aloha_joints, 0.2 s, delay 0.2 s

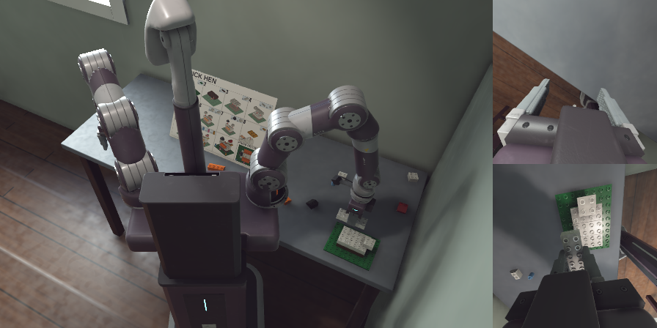R joints 92 14 35 115 3 16 24, 55 -478 106, 1 0 -100, -88 47 -1, 30. L joints 27 29 25 100 0 26 -27, 392 359 100, 0 0 -100, 0 -100 0, 94. Torso joints 666. Base. Camera -713 -119 1252, 66 -1 -75, -1 -100 0
[0.475, 0.505, 0.440, 1.753, 0.002, 0.446, -0.477, 1.00, 1.599, 0.243, 0.617, 2.006, 0.050, 0.273, 0.415, 0.32, 0.666, 0.000, 0.000, 0.000]

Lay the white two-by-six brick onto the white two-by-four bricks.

[0.475, 0.505, 0.440, 1.753, 0.001, 0.446, -0.476, 1.00, 1.724, 0.266, 0.628, 1.990, -0.004, 0.253, 0.363, 0.00, 0.666, 0.000, 0.000, 0.000]
